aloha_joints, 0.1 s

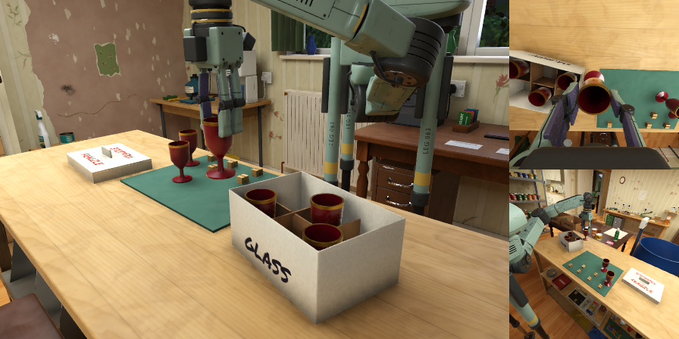R joints -21 111 71 76 -107 -112 -43, 735 -184 1078, 0 -1 -100, -32 -95 0, 50. Torso joints 619. Base. Camera 1253 134 1208, -85 -41 -34, -43 90 -3
[-0.371, 1.934, 1.237, 1.322, -1.868, -1.960, -0.743, 0.41, 0.619, 0.000, 0.000, 0.000]

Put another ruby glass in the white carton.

[-0.441, 1.933, 1.242, 1.278, -1.852, -1.968, -0.495, 0.38, 0.618, 0.000, 0.000, 0.000]
